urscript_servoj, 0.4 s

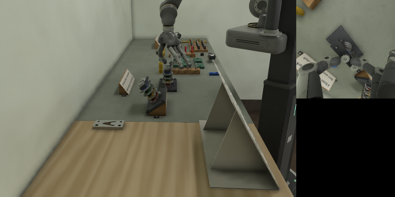R joints -19 34 20 120 -32 34 -132, 430 268 129, 0 0 -100, -100 1 0, 25, tips 0 -25 158, 30 124 157, 0 23 160, -30 124 157. Torso joints 867. Base. Camera -601 1374 552, 68 -63 -38, -69 -73 -3
servoj([-0.3242, 0.5974, 0.3499, 2.0996, -0.5612, 0.5862, -2.3052])
rq_move(213)
set_thumb([0.000, -0.025, 0.158])
set_index([0.030, 0.124, 0.157])
set_middle([0.000, 0.023, 0.160])
set_ring([-0.030, 0.124, 0.157])
set_torso([0.867])
set_base([0.000, 0.000, 0.0000])

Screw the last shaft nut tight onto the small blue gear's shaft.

servoj([-0.2931, 0.6074, 0.3859, 2.1013, -0.6087, 0.5903, -2.4328])
set_index([0.030, 0.124, 0.158])
set_middle([0.000, 0.024, 0.160])
set_ring([-0.030, 0.124, 0.158])
set_base([0.000, 0.000, -0.0005])
